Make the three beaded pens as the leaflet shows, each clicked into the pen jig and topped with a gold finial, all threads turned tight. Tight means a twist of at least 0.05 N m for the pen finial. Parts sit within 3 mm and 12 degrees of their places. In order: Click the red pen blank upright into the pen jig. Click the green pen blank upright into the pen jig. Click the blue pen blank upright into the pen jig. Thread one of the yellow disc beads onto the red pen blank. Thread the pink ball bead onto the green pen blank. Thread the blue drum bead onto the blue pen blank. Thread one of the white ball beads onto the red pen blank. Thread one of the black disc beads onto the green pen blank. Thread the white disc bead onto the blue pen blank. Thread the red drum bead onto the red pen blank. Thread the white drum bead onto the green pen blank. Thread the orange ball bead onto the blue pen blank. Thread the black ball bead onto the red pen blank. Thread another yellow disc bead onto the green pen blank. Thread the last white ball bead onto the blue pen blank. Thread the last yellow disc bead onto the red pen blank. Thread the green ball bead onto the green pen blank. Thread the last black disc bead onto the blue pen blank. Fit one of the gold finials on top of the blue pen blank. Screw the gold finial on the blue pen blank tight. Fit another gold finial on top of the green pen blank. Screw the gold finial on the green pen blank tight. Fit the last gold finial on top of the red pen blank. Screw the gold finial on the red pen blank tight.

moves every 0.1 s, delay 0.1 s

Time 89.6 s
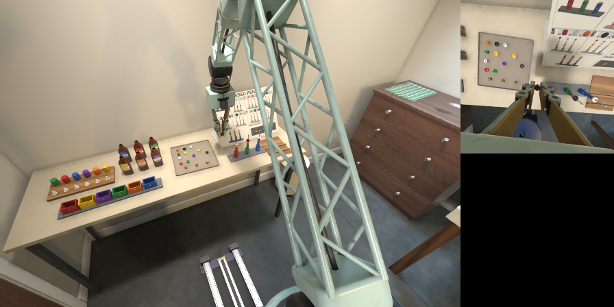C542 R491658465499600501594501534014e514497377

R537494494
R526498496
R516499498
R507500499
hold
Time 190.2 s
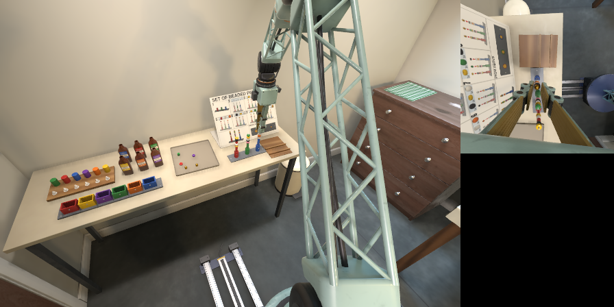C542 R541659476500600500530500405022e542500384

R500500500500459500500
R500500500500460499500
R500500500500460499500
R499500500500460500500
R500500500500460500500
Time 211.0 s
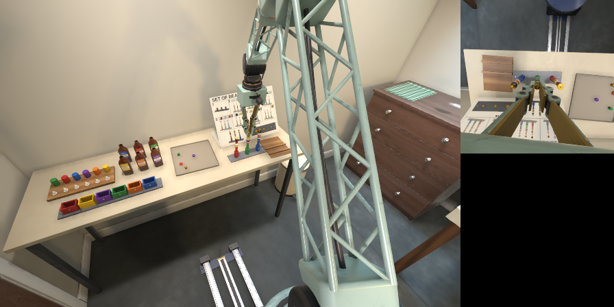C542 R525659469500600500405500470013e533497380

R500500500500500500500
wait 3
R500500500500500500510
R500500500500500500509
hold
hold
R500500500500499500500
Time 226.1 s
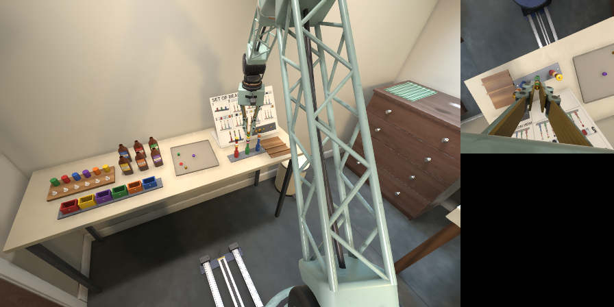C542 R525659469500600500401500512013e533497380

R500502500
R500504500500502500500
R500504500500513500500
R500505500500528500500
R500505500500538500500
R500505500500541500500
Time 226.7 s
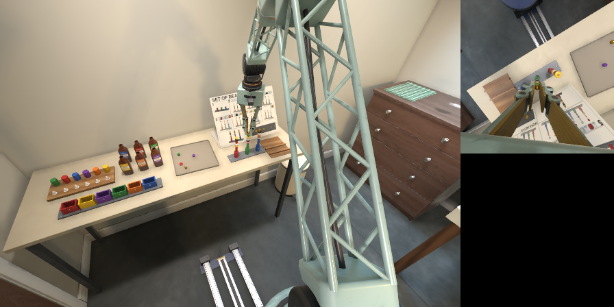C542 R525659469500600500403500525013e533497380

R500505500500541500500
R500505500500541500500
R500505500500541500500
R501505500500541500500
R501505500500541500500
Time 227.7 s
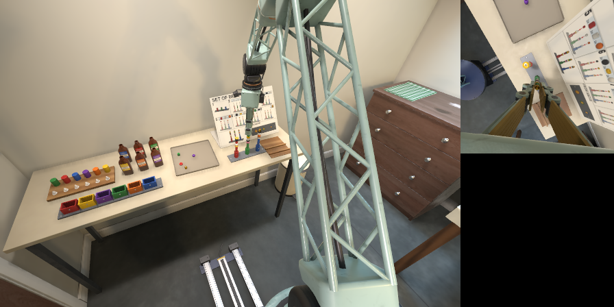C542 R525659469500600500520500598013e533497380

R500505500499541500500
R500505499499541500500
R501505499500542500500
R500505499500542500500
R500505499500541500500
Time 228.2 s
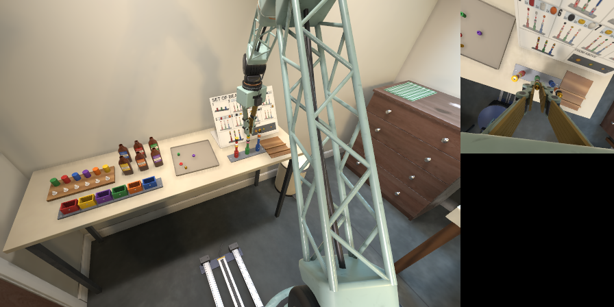C542 R525659469500600500586500551013e533497380

R500505499499541500500
R500505499499541500500
R500505499500541500500
R500505499500541500500
R500504499500541500500
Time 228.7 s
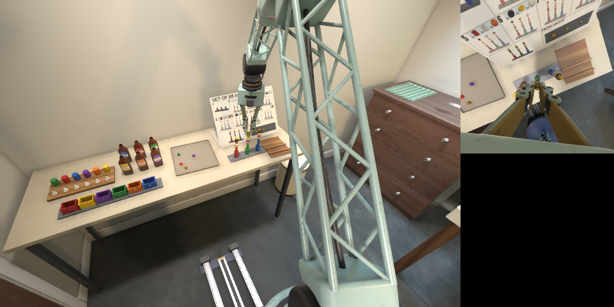C542 R525659469500600500597500477013e533497380

R500504499499541500500
R500504499500541500500
R500504499500541501500
R500504499500541501500
R500504500499541500500
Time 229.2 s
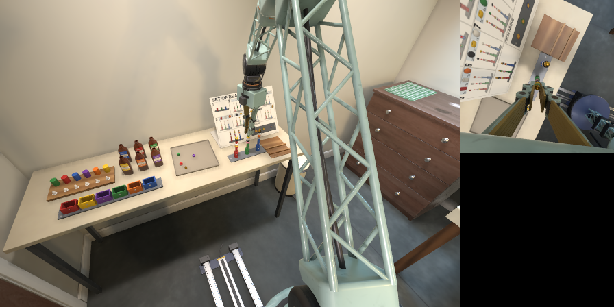C542 R525659469500600501554500416013e533497380

R499504500499541500500
R500504499500542500500
R500504499500542500500
R500504500500541500500
R500504500500541500500
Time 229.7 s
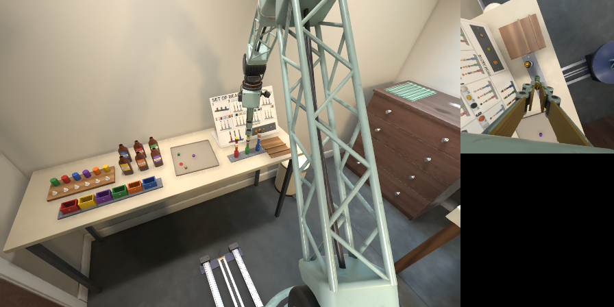C542 R525659469500600500481500402013e533497380

R499504500500541500500
R499504500500541500500
R500504500500541500500
R500504500500537501500
R500504500500531501500
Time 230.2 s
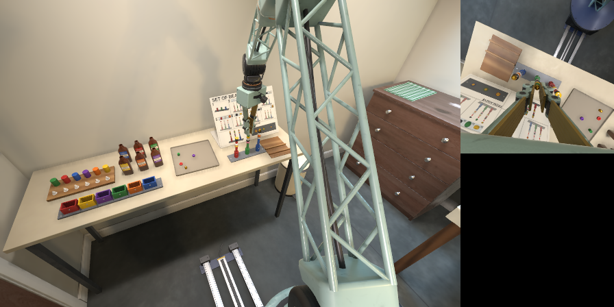C542 R525659469500600500418500442013e533497380

R500504500500520500500
R500504500500509500500
hold
hold
R500500500
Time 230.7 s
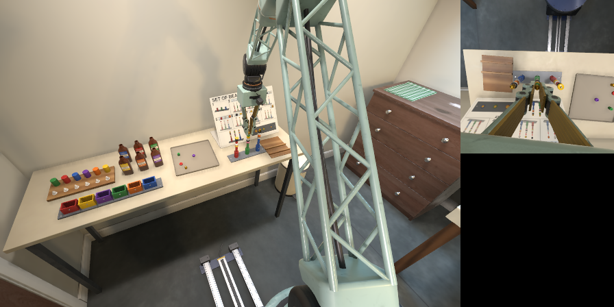C542 R525659469500600500404500470013e533497380

hold
hold
hold
R500500500500500500510
R500500500500500500509
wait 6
R500500500500497500500
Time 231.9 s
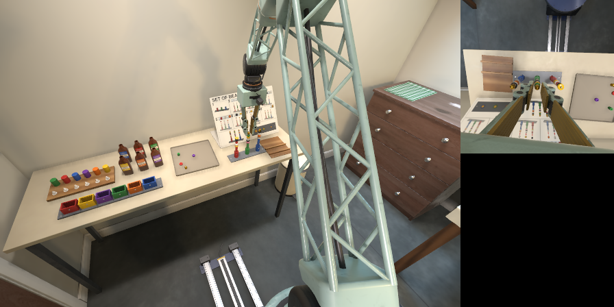C542 R525659469500600500404500470022e533497380

R500500500500485500500
R500500500500471500500
R500500500500462500500
R500500500500460500500
R500500500500460500500
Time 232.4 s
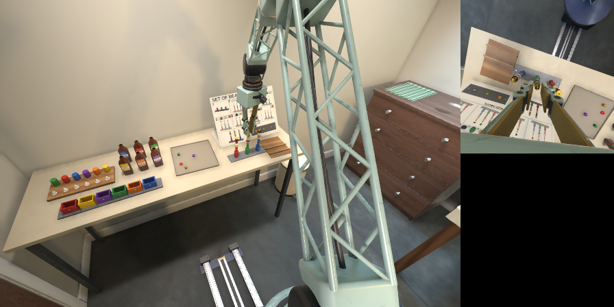C542 R525659469500600500422500437022e533497380

R500500500500459500500
R500500500500459500500
R500500500500460500500
R500500500500460500500
R500500500500460500500
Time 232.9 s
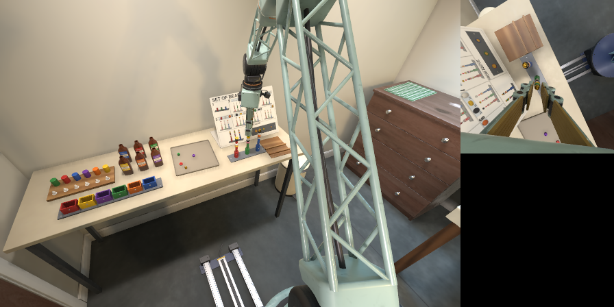C542 R525659469500600500487500401022e533497380

R500500500500459500500
R500500500500459500500
R500500500500460500500
R500500500500460500500
R500500500500460500500
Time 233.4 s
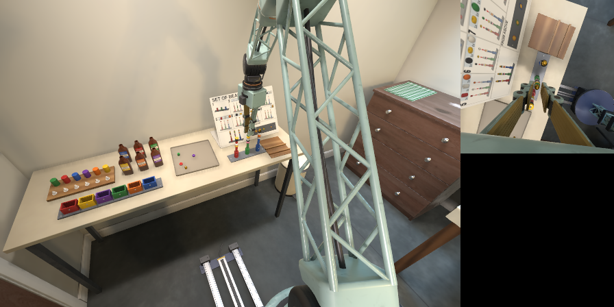C542 R525659469500600500559500419022e533497380

R500500500500460500500
R500500500500460500500
R500500500500459500500
R500500500500459500500
R500500500500460500500
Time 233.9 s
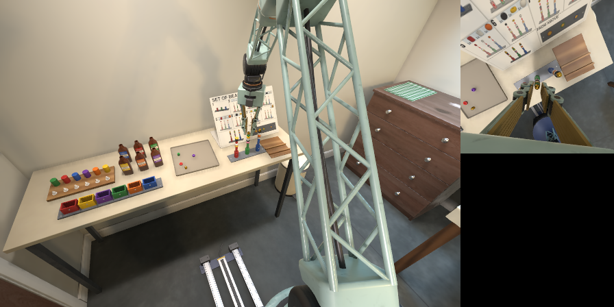C542 R525659469500600500599500483022e533497380

R500500500500460500500
R500500500500460500500
R500500500500460500500
R500500500500459500500
R500500500500459500500
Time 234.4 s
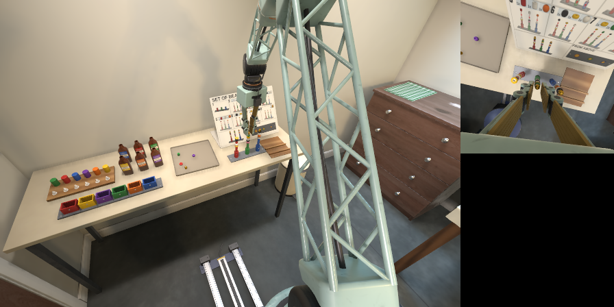C542 R525659469500600500583500556022e533497380

R500500500500460500500
R500500501500460500500
R500500500500460500500
R500500500500460500500
R500500500501460500500
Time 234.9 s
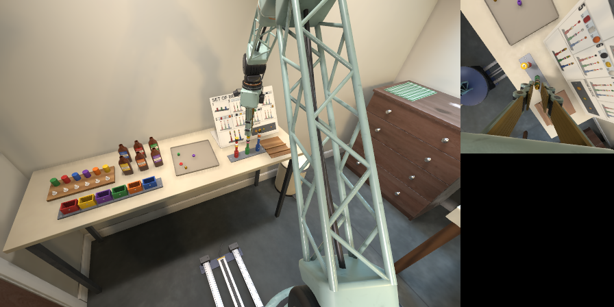C542 R525659469500600500521500598022e533497380

R500500500501459500500
R500500500500459500500
R500500500500460500500
R500500500500460500500
R500500500500460500500
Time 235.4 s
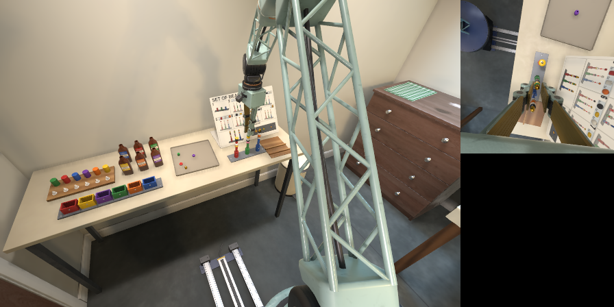C542 R525659469500600500454500589022e533497380

R500500500500461500500
R500500500500467500500
R500500500500475500486
R500500500500487500500
hold
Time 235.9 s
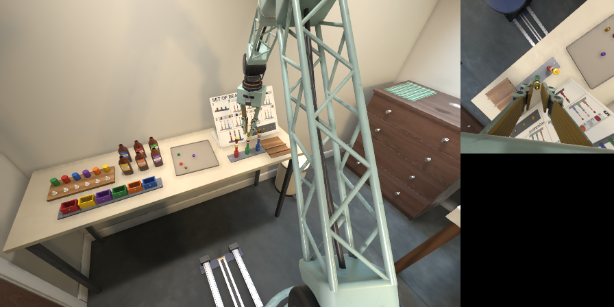C542 R525659469500600500408500540022e533497380

hold
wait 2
R500500500500500500495
R500502500
R500504500500505500500
R500504500500518500500
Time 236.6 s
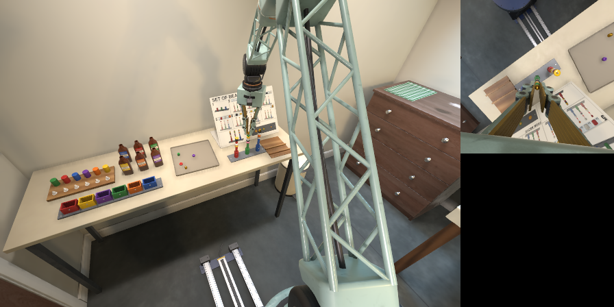C542 R525659469500600500406500533013e533497380

R500504500500531500500
R500504500500538500500
R500504500500540500500
R500504500500540500500
R500504500500540500500
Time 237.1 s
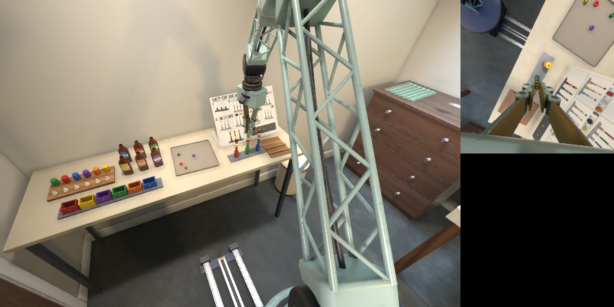C542 R525659469500600500437500577013e533497380

R500504500499541500500
R500504499499541500500
R500504499500541500500
R500504500500540500500
R500504500500541500500
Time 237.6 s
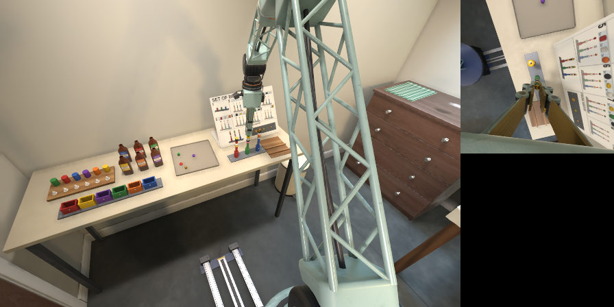C542 R525659469500600500507500600013e533497380

R500504500500541500500
R500504499500541500500
R500504500500540500500
R500504500500540500500
R500504500500540500500
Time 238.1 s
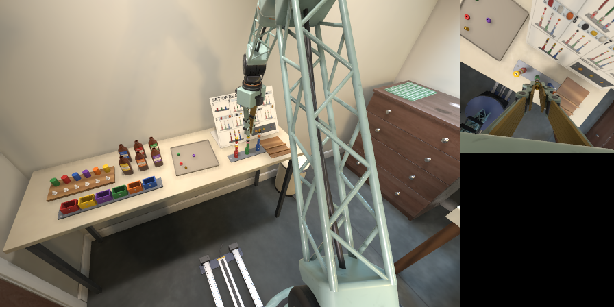C542 R525659469500600500573500568013e533497380

R500504499500541500500
R500504499500541501500
R500504499500540501500
R500504500499540500500
R500504500499541500500
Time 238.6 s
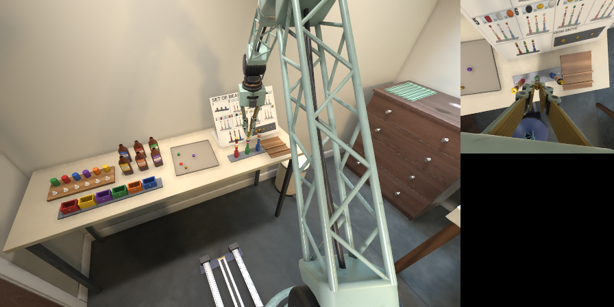C542 R525659469500600501600500500013e533497380

R500504499500541500500
R500505499500541500500
R500505500500540500500
R500505500500540500500
R500506499500541500500
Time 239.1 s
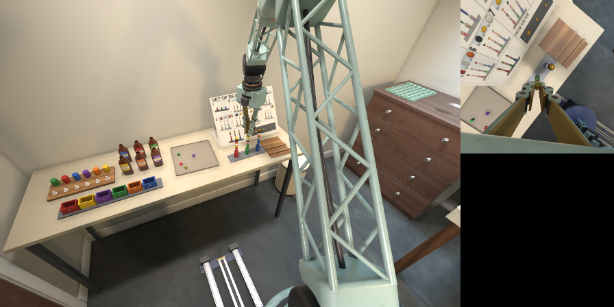C542 R525659469500600500573500431013e533497380

R500506499500541500500
R500506500500541501500
R500506500500541501500
R500505499499541500500
R500504499499540500500
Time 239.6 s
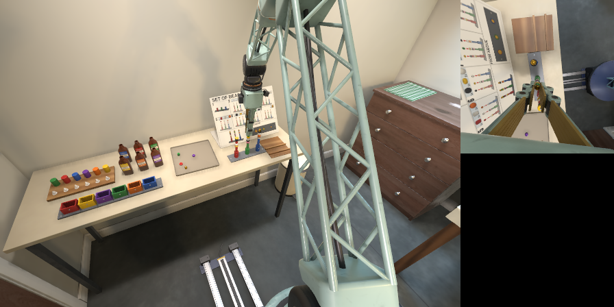C542 R525660469500600500505501400013e533497381

R500504500500540500500
R500504500500541500500
R500504500500541500500
R500504500500541500500
R500504499500538500500
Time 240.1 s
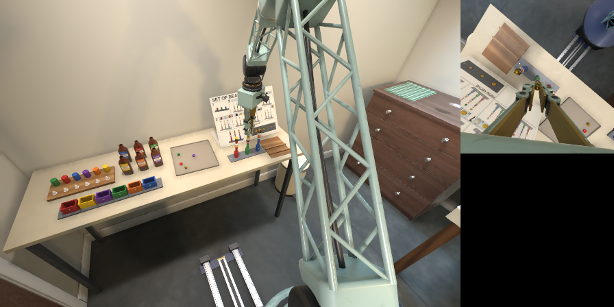C542 R525660469500600500436500423013e533498381

R500503499500533500500
R500503500500524500500
R500503500500512500500
hold
hold
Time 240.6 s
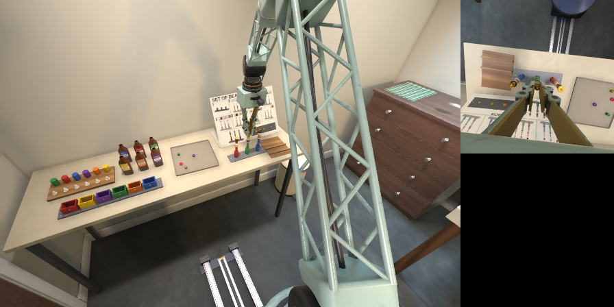C542 R525660469500600500407500463013e533498381

R500507500
R500512500
hold
R500510499
R500508499
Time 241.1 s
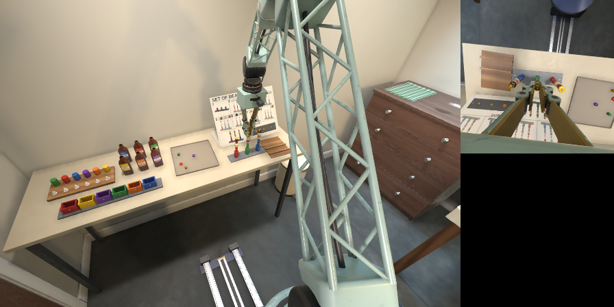C542 R525661470500600500407500464013e533498382

hold
hold
R500501501500500500500
hold
R500501500
hold
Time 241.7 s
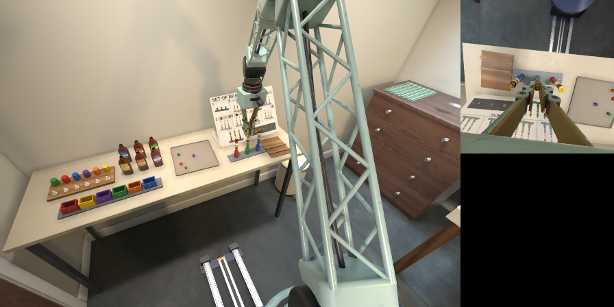C542 R525661469500600501407500464013e533498381

R500500500
hold
hold
hold
R500500500500500500513
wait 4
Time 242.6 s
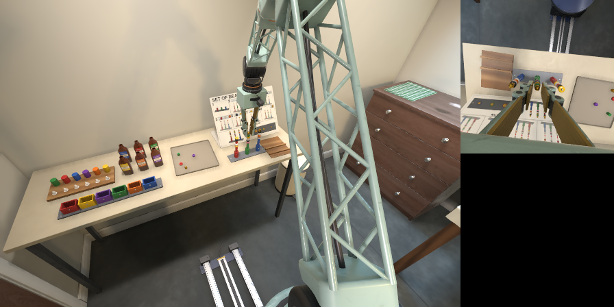C542 R525661469500600501407500464026e533498381

hold
R500498500
R500493499499500500500
R498482498
R496474498500499500500
R489476496500491500500
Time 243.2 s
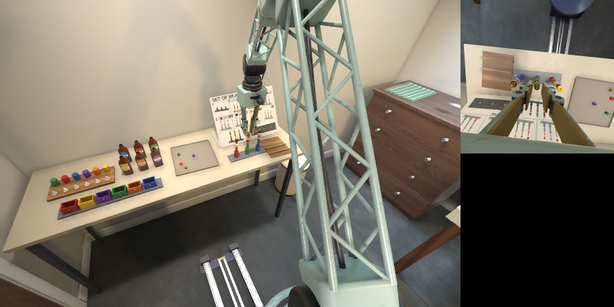C542 R525658469500600500407500464026e533496379

R482487494500480500500
R472497491499471500500
R465500488499467500500
R462502487500465500500
R462503486500464500496
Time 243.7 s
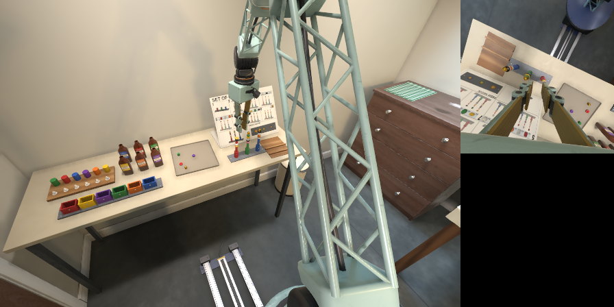C542 R513651465500600500428500431026e527492375

R463505486500464500500
R464508488499464500500
R465511488499464501500
R466513488499465501500
R468516488500465501500
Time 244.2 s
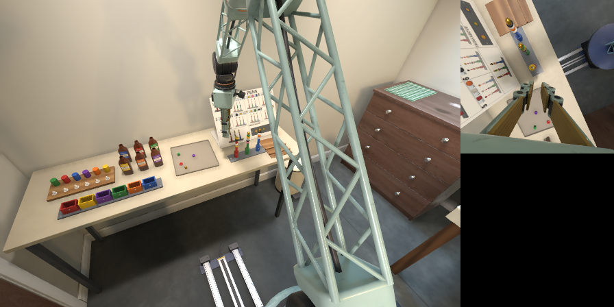C542 R494655458501600500488500401022e515492372

R467518488500464501500
R468520489500464501500
R467520488499465501500
R467520488499465501500
R467520488500464501500
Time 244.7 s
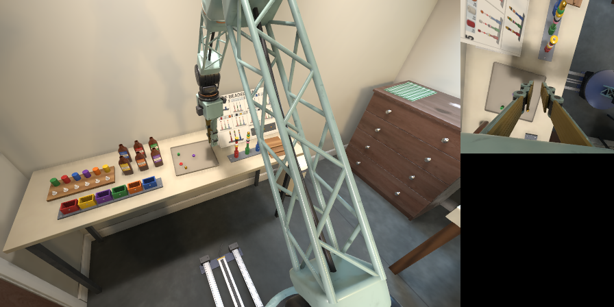C542 R476664452501600500552499415022e503496373

R468520488500464501500
R468520489500465501500
R467520489500465501500
R467519488500464501500
R468520488500464501500
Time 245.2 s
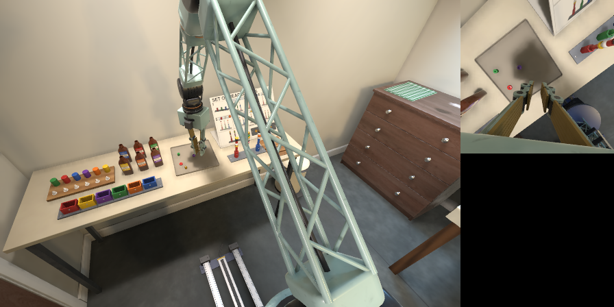C542 R460674446501600500592499460022e490503374

R468519489500466501500
R472516490500470501500
R477514492500476502500
R485509495500483502500
R491505497500490501500
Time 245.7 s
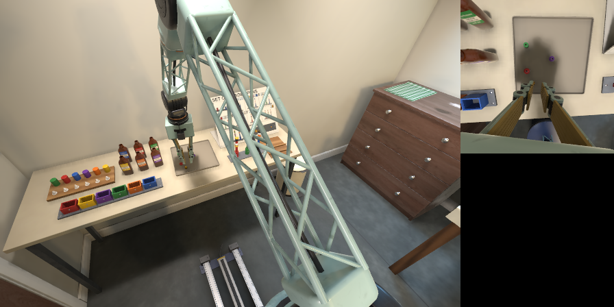C542 R443685440501600500597499525022e479510374

R496502498500496501500
R499501500
hold
hold
R500505500
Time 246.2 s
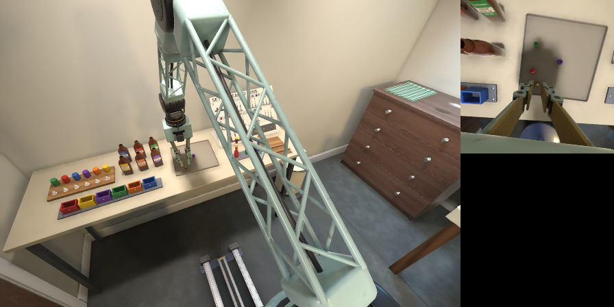C542 R440686439500600500594500534022e478511374

R500510500
R500516500
R500517499
R500514500
R500509500
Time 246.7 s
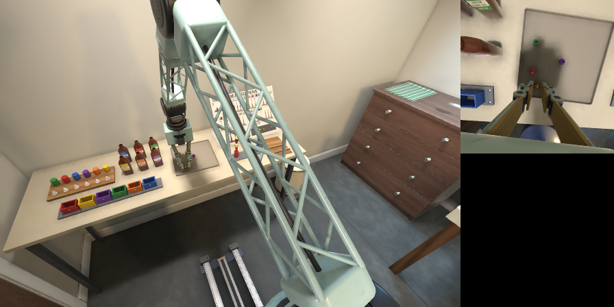C542 R440692439500600499594500533022e476515376

R500504500
hold
hold
R500500500501500500486
hold
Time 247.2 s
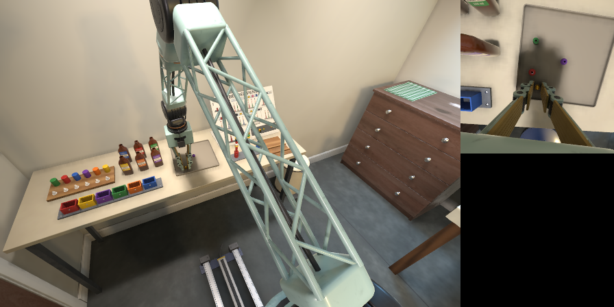C542 R440694439500600500594500533022e476516377

R500500500500500500500
hold
R500500500
R500500500500500500495
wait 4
R500494500
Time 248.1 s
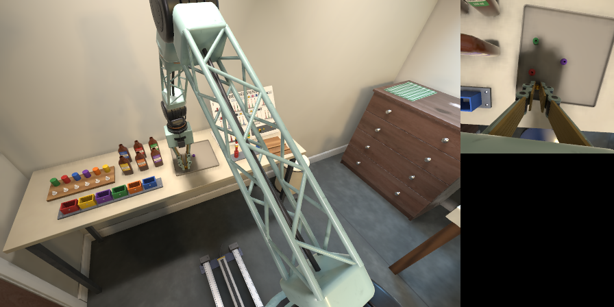C542 R440694439500600500594500533013e476516377

R501487500
R506476501500499500500
R513471504499497500500
R525469509499495500500
R536473513499493500500
